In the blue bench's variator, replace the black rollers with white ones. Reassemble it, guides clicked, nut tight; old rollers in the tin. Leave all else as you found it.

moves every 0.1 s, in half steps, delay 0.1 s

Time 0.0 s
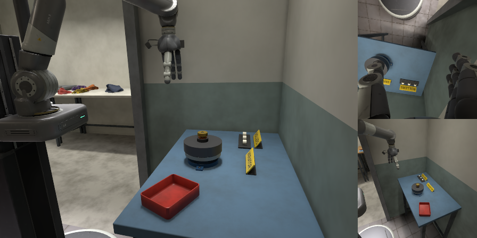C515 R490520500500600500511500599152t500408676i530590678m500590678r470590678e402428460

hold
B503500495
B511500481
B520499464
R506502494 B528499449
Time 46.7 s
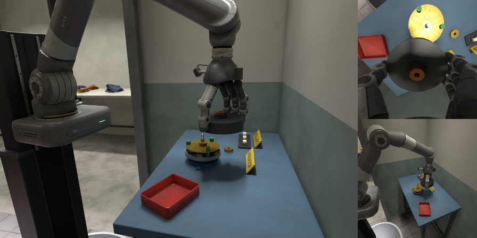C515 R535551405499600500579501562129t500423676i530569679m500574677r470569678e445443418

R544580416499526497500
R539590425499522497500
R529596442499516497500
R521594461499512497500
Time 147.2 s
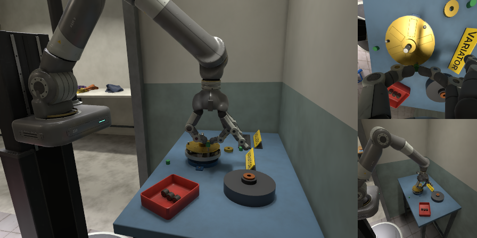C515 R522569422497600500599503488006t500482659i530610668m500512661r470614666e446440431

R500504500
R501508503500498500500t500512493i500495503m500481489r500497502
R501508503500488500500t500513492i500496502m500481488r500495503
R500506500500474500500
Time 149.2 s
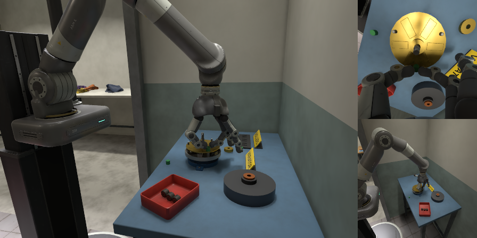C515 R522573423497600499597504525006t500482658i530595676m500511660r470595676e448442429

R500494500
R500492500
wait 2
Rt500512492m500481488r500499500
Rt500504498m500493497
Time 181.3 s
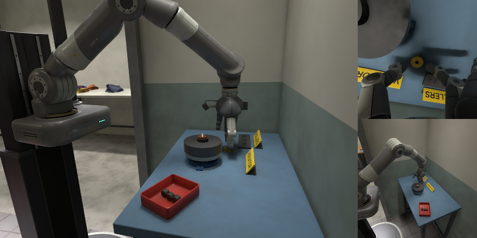C515 R545581454500600500507500600045t500464676i530625657m500532678r470624658e466459429

R500524500
R501520498m500501500
R501512498
Rr500502498
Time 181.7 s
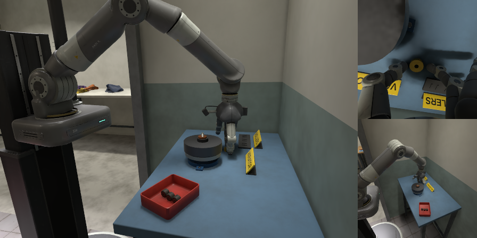C515 R546585454500600500507500600046t500464676i530625657m500533678r470623658e468461428

hold
hold
Rt500505500m500495500
Rt500512500m500488500r500502498
hold
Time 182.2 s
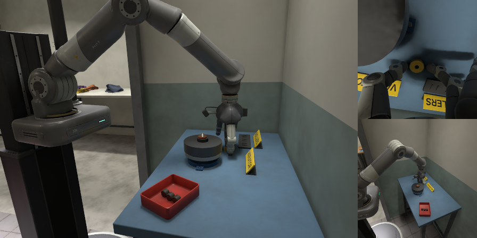C515 R546585454500600500507500600039t500468676i530625657m500529678r470623659e467461428

Rt500503500m500495499r500501499
Rt500508498i500496503m500488496r500499501
Rt500513495i500492506m500480492r500495504
R500498500t500514495i500493506m500480492r500492507
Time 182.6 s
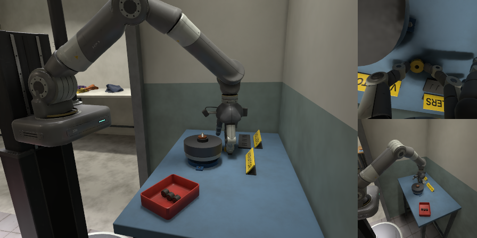C515 R546585454500600500507500600027t500473676i530621660m500523677r470621661e467461429

R500488500t500515495i500492506m500480493r500491507
R498468499500498500500i500492506r500492506
R491438495500490500500i500492506r500492505
R481412487500478500500i500492505r500494504
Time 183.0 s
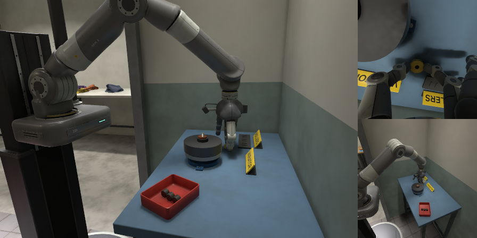C515 R544576453500600500501500600026t500474675i530611668m500523678r470609670e464457428

R464398476500456500500i500492505m500479492r500495503
R447402464500436500500i500492505r500494503
R435420455499424502500t500513496i500492504
R430438452499416502500i500494503r500495502
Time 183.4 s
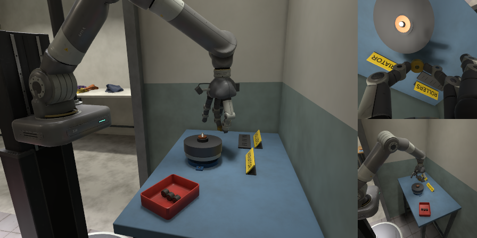C515 R532556445501600500453500588026t500474675i530601674m500523678r470602673e449444423

R426464449499410502500r500495503e426462461
R424486448499408502500i500496502r500494503
R444508460499432502500
R473524481499466502500
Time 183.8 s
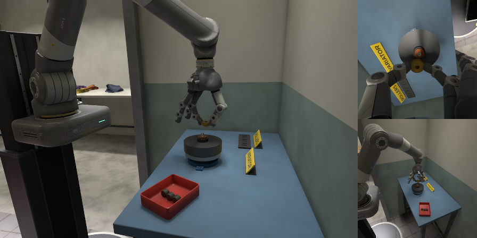C515 R519554436501600500414501551026t500474675i530597675m500523678r470597676e435437416

R493524496501488503500
hold
R499500497
hold
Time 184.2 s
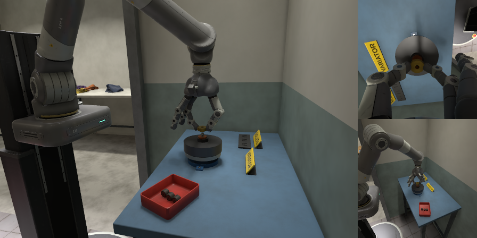C515 R518557435500600500411500546026t500474675i530596676m500523678r470596676e435438414

hold
R500502500
R500506500
R502510501
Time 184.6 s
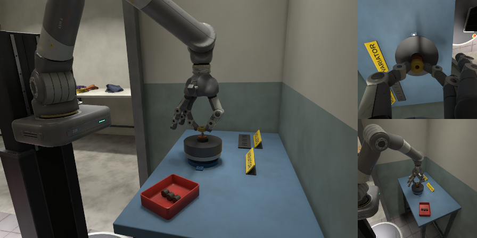C515 R518558435500600500412500547026t500474675i530596676m500523678r470596676e436438414

R502512501
R500512500
R498510499
hold
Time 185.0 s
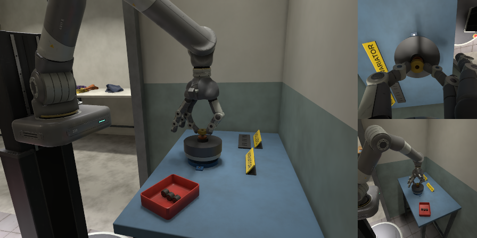C515 R518560435500600500412500547026t500474675i530596676m500523677r470596676e437439413

hold
hold
R500500500498544499500
R500502500498588499500
R500502500500602500500
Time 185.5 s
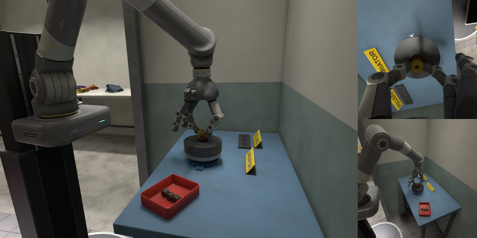C515 R518561435500600500432500573026t500474675i530596676m500523677r470596676e437438416

R500500500500604500500
R500500500500602500500
R500502500500602500500
R501500498500602500500
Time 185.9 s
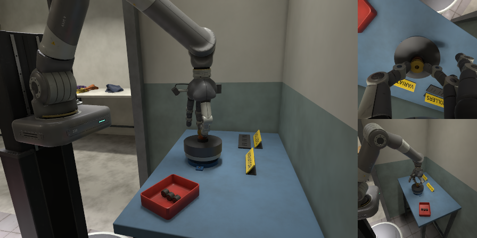C515 R518561435500600500504500600026t500474675i530596676m500523677r470596676e437436422

R501500498500602500500
R500502500500604500500
R500500500500602500500
R501500498500602500500
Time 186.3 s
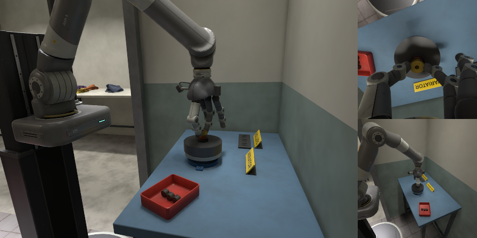C515 R519561435500600500574500567026t500474675i530596676m500523677r470596676e438435428

R500502500500602500500
R500500500500602500500
R498500499500602500500
R498502499498602499500
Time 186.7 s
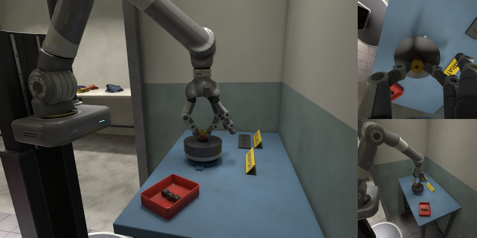C515 R519561435500600500600500494026t500474675i530596676m500523677r470596676e438435433

R498502499500602500500
R498500499500604500500
R498500499500604500500
R500502500500602500500
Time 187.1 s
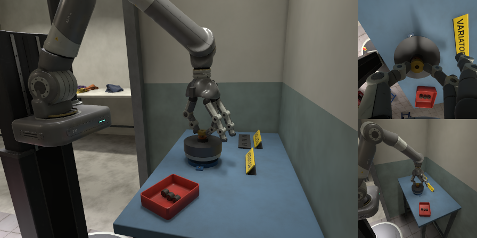C515 R518561435500600500558500418026t500474675i530596676m500523677r470596676e438434438

R500502500500602500500
R500500500500602500500
R499500502500602500500
R499502502500602500500
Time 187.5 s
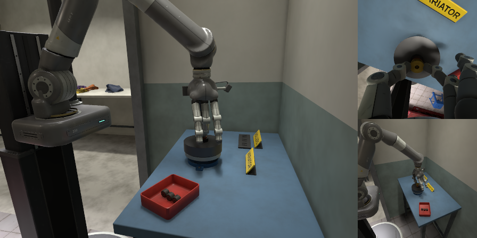C515 R518561435500600500493500400026t500474675i530596676m500523677r470596676e438434442

R499502502500602500500
R499500502500602500500
R500500500500602500500
R500502500500602500500
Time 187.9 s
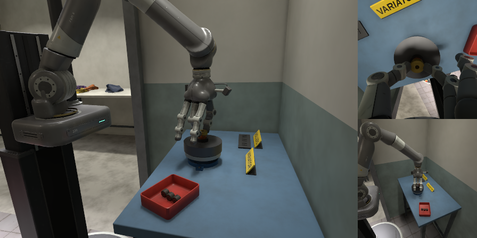C515 R518561435500600500418500443026t500474675i530596676m500523677r470596676e438434447

R500502500500604500500e503502518
R500500500500604500500
R500500500500574500500
R500502500499530502500
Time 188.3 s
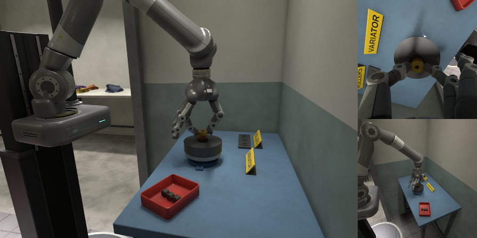C515 R518561435500600500400500503026t500474675i530596676m500523677r470596676e439435452

hold
R500500500
Rt500512496i500499500m500482494r500499500
Rt500506498m500492497
R500502500500494500500t500499500i500501500m500501500r500501500
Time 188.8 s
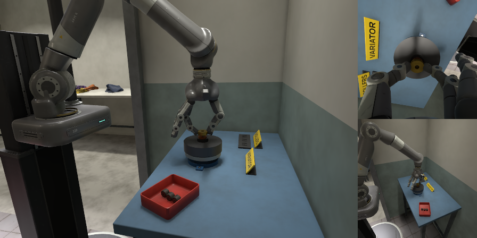C515 R518561435500600500400500503026t500474675i530595676m500523677r470595676e439435452

R500502500500492500500t500498500i500501500m500502500r500501500
R500500500500492500500t500497500m500503500
R500500500500464500500t500497500
R500500500501422498500
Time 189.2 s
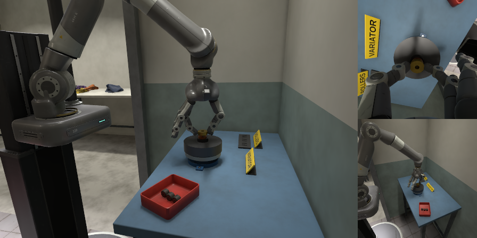C515 R518561435499600500400499495031t500471675i530596676m500526678r470596676e439435451

R501500498501400498500i500508496m500502500r500508496
R499500497500396500500i500515491m500502500r500516491
R501500498500396500500
R503500499500396500500i500514490r500514491
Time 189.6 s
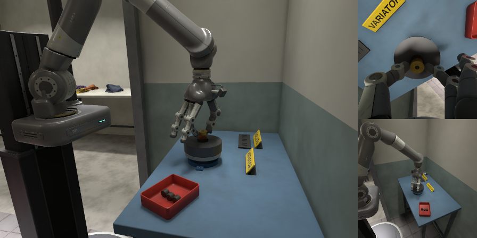C515 R518561435500600500430500428035t500469675i530606671m500528678r470606671e439434446

R501500498500396500500t500499500i500513491m500501500r500512491
R500502500500396500500i500511492r500511491
R500500500500396500500i500508494r500508493
R502500501500396500500i500504497
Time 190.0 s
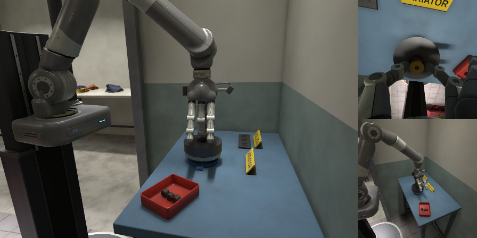C515 R519561435500600499514499401037t500469675i530621660m500529678r470621660e438434441

R502500501502396501500i500504496r500503497
R500500500502396501500i500503497
R500500500500396500500
R500502500500396500500i500504496
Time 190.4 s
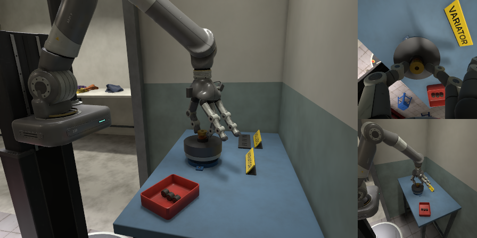C515 R519561435500600500581500442037t500469676i530622660m500529678r470624657e438435436

R500502500500396500500i500504496
R500500500500396500500
R499500502500396500500i500504496
R499500502500396500500
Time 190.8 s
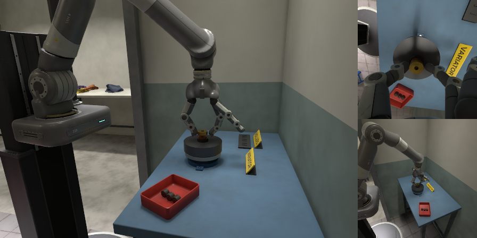C515 R519561435500600500600500509037t500469676i530622659m500529678r470624657e438435431

R500500500500396500500
R498500499500396500500
R497500501499396502500e502506469
R499502502499396502500
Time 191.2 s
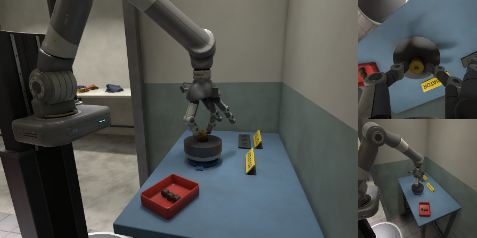C515 R518561435500600500554500584037t500468676i530622659m500529678r470624657e438436425

R500502500500396500500
R498500499500396500500
R498500499500396500500
R498502499502398501500
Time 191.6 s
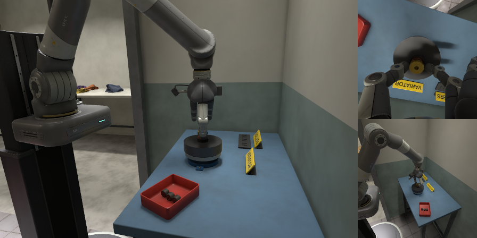C515 R518562435500600499486501599037t500468676i530622659m500529678r470624657e438437420

R498502499502398501500
R499500497500396500500
R498500499500406500500
R500500500500444500500
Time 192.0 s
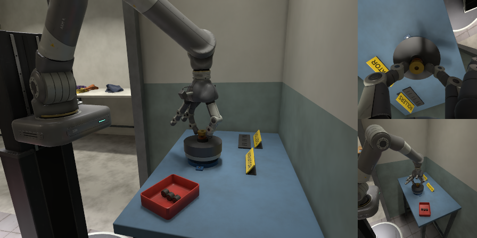C515 R518562435500600500415500553037t500468676i530622659m500529678r470624657e438439413

hold
hold
hold
R500500500500504500500t500504500i500503497m500496500
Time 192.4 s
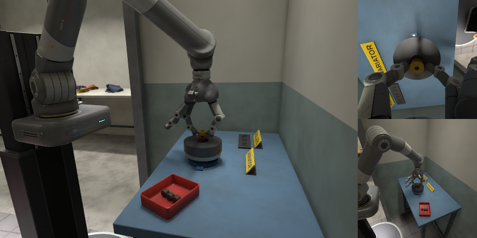C515 R518562435500600500411500547037t500468676i530622659m500529678r470624657e438440413

R500500500500506500500
R500500500500508500500t500504500
R500500500500514500500t500499500i500503497m500496500
R498500499500548500500m500496500
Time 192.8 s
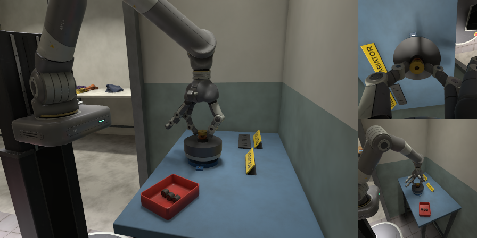C515 R518562435500600500414500551031t500471676i530621660m500525678r470624657e438439413

R500500500500586500500
R501500503500602500500t500506499i500503497m500493498r500498502
R502500501500604500500t500514496i500499500m500483493r500496504
R501500498500604500500t500521493i500496503m500473488r500493506
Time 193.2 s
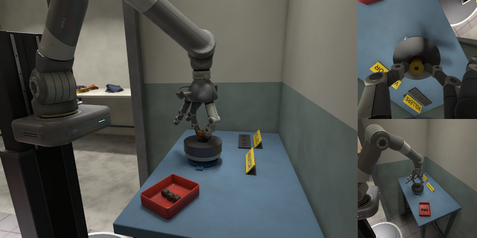C515 R518562435500600500462500592030t500470676i530620661m500523678r470624657e438437419

R500500500500604500500i500494505r500492506
R502498501500606500500i500495504m500473489r500492506
R500498500500606500500i500496503r500492506
R500498500500604500500r500492505
